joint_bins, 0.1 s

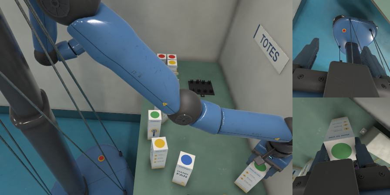R joints 33 37 50 0 -87 -47, 554 -520 152, 0 0 -100, 24 -97 0, 55. L joints 0 -21 132 0 -111 0, 295 215 199, 0 0 -100, 0 -100 0, 94. Torso joints 831. Base. Camera 34 -616 806, 34 63 -70, 89 -45 3

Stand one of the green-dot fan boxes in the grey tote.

122 124 142 128 118 137 133 128 128 128 128 128 128 255 128 128 128 128
